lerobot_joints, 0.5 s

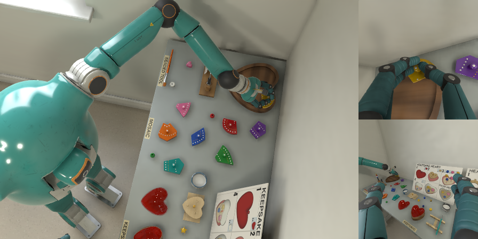R joints 15 60 29 135 112 -51 76, 365 -201 379, 50 86 -7, 86 -51 -1, 126, tips 0 -75 146, 12 74 147, -12 74 147. L joints 33 99 -50 96 -134 40 -42, 478 656 79, 57 44 -70, 24 -89 -38, 2, tips 0 9 145, 12 -5 145, -12 -15 147. Torso joints 483. Base. Camera 601 -98 1592, -21 30 -93, 79 61 2
{"right_j1.pos": 14.8, "right_j2.pos": 60.3, "right_j3.pos": 28.5, "right_j4.pos": 135.0, "right_j5.pos": 111.8, "right_j6.pos": -50.8, "right_j7.pos": 75.8, "right_grip.pos": 100, "right_thumb_x.pos": 0.0, "right_thumb_y.pos": -74.9, "right_thumb_z.pos": 145.6, "right_index_x.pos": 11.5, "right_index_y.pos": 73.6, "right_index_z.pos": 146.7, "right_middle_x.pos": -11.5, "right_middle_y.pos": 73.6, "right_middle_z.pos": 146.7, "left_j1.pos": 33.1, "left_j2.pos": 99.2, "left_j3.pos": -49.9, "left_j4.pos": 95.7, "left_j5.pos": -134.3, "left_j6.pos": 40.4, "left_j7.pos": -41.8, "left_grip.pos": 1, "left_thumb_x.pos": 0.0, "left_thumb_y.pos": 9.0, "left_thumb_z.pos": 145.0, "left_index_x.pos": 11.5, "left_index_y.pos": -5.1, "left_index_z.pos": 145.3, "left_middle_x.pos": -11.5, "left_middle_y.pos": -14.5, "left_middle_z.pos": 147.2, "t1.pos": 482.8, "forward.pos": 0.0, "left.pos": 0.0, "turn_left.pos": 0.0}

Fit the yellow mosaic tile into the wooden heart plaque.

{"right_j1.pos": 14.8, "right_j2.pos": 60.4, "right_j3.pos": 28.6, "right_j4.pos": 135.0, "right_j5.pos": 111.8, "right_j6.pos": -50.8, "right_j7.pos": 75.8, "right_grip.pos": 100, "right_thumb_x.pos": 0.0, "right_thumb_y.pos": -74.9, "right_thumb_z.pos": 145.6, "right_index_x.pos": 11.5, "right_index_y.pos": 73.6, "right_index_z.pos": 146.8, "right_middle_x.pos": -11.5, "right_middle_y.pos": 73.6, "right_middle_z.pos": 146.8, "left_j1.pos": 31.0, "left_j2.pos": 98.3, "left_j3.pos": -50.7, "left_j4.pos": 93.0, "left_j5.pos": -135.9, "left_j6.pos": 37.2, "left_j7.pos": -41.3, "left_grip.pos": 0, "left_thumb_x.pos": 0.0, "left_thumb_y.pos": 6.7, "left_thumb_z.pos": 144.1, "left_index_x.pos": 11.5, "left_index_y.pos": -5.5, "left_index_z.pos": 145.1, "left_middle_x.pos": -11.5, "left_middle_y.pos": -9.9, "left_middle_z.pos": 145.8, "t1.pos": 482.8, "forward.pos": -0.1, "left.pos": -0.1, "turn_left.pos": 0.0}
